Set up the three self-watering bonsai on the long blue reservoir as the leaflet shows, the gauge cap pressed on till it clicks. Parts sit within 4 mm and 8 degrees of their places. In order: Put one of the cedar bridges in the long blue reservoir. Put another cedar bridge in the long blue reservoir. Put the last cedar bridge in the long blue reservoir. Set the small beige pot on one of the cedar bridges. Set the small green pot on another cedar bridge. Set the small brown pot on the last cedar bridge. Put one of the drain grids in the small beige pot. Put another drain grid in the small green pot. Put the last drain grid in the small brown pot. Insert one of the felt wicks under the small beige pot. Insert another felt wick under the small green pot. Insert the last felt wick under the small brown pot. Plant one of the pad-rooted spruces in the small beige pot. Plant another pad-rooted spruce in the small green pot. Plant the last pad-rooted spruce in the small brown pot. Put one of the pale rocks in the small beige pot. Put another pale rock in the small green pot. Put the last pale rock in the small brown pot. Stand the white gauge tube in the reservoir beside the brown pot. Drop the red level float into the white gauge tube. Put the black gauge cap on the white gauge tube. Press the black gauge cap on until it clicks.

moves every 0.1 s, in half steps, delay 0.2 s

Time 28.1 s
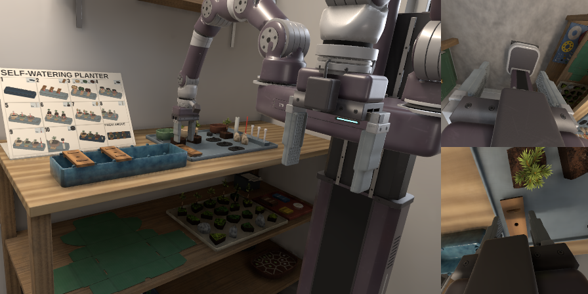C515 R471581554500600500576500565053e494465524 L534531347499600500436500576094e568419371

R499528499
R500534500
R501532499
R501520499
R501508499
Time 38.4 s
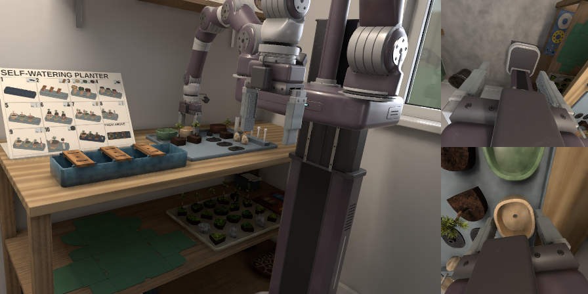C515 R471585608500600500421500561078e489467577 L522531394499600500436500576094e556419419

R501498499500500500495
hold
R501498499500500500495
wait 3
R500474500
R501446499
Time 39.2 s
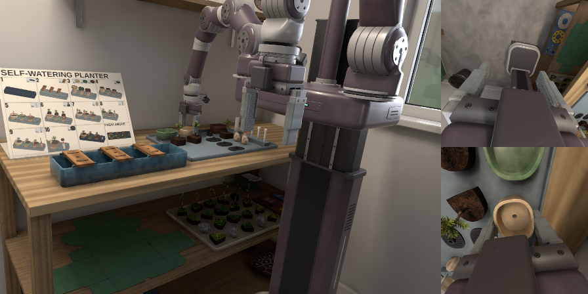C515 R471585608500600500421500561070e489467577 L522531394499600500436500576094e556419419

R501426496
R499414493
R492410477
R485414462
R473430439499502499500
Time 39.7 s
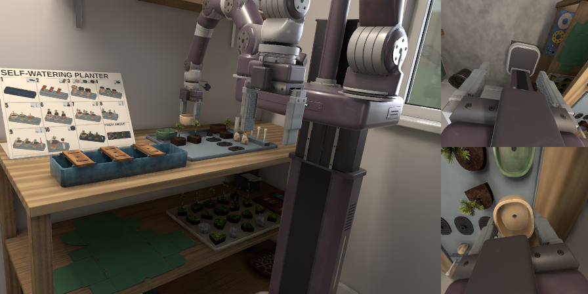C515 R471568607500600501421499562070e491455573 L522531394499600500436500576094e556419419

R462452416497504500500
R458476401499504501500
R454494391499504501500
R452504389497504500500
R452508387497504500500
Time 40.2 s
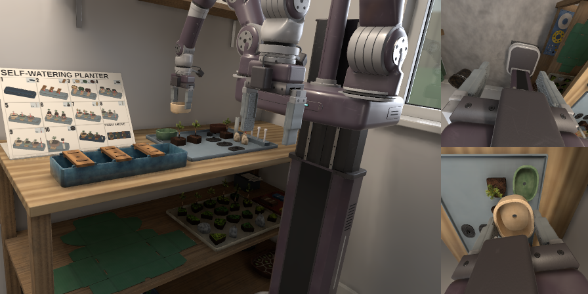C515 R461555586500600501423499564070e488439558 L522531394499600500436500576094e556419419

R452508389499504501500
R451508388499506501500
R452508387
R454508388499504501500
R452508389499506501500
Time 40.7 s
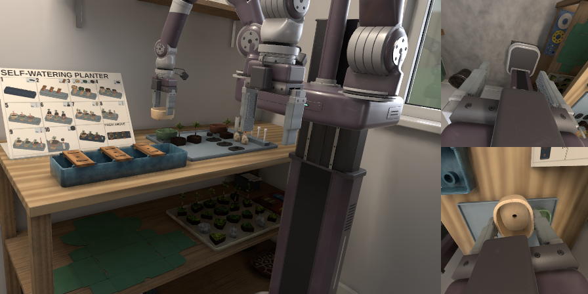C515 R447557556500600501426499567070e477438542 L522531394499600500436500576094e556419419

R451508388
R451508388497504500500
R451508388497504500500
R451506388499504501500
R454506388499506501500
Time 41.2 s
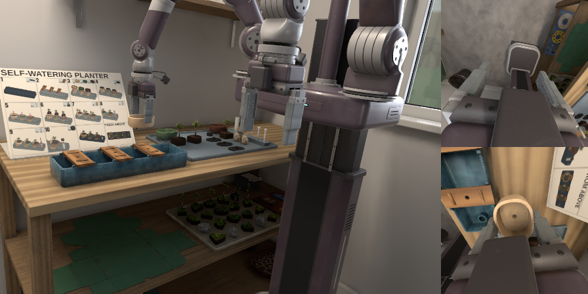C515 R431560522500600501429500570070e466442519 L522531394499600500436500576094e556419419

R452506389
R452508389499504501500
R451508388499504501500
R451508388499504501500
R451508388499504501500
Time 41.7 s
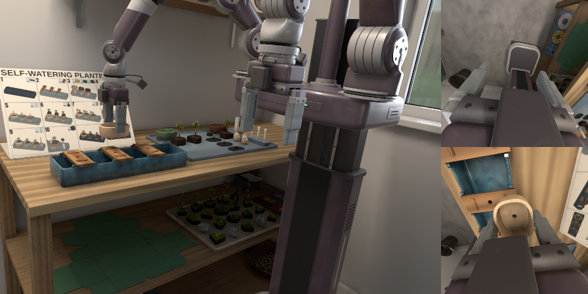C515 R419563495501600501432499573070e461449504 L522531394499600500436500576094e556419419

R452508392497506503500
R462506414
R473502439499502501500
R489500469
R499498490
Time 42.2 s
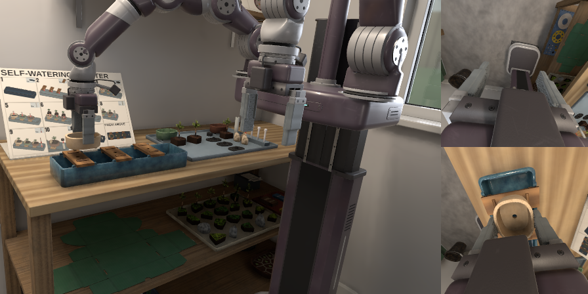C515 R406565468500600501435500576070e457462488 L522531394499600500436500576094e556419419

hold
hold
R497508500
R494520500499502501500
R497524500
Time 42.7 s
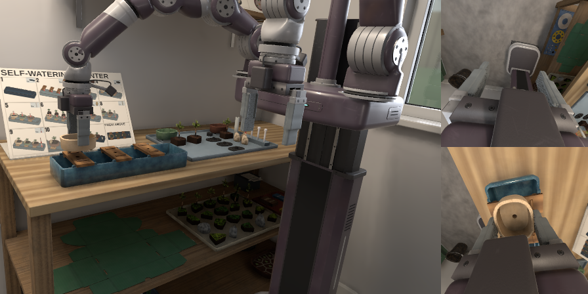C515 R405565466500600500435500576070e457464486 L522531394499600500436500576094e556419419

R500520500 L501498501
R504516501
R504508501
R503502500
hold
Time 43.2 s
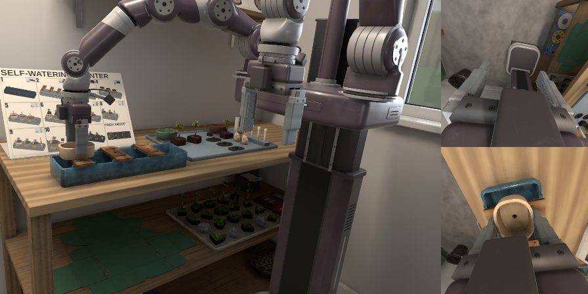C515 R404571466499600500435500576070e455470486 L522531394499600500436500576094e556419419

hold
R501498501500500500510
R501498501500500500508
hold
R503498500
R503494500
